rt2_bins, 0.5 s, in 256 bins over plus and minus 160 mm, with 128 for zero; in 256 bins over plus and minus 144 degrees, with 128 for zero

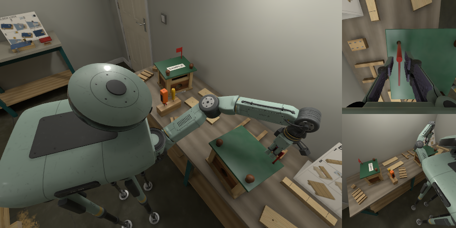R 761 -204 272, 0 0 -100, -98 -20 0, 26. Base. Camera 201 -397 957, 18 62 -76, 96 -29 0

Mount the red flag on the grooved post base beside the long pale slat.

0 114 174 151 129 126 128 115 128 128 128
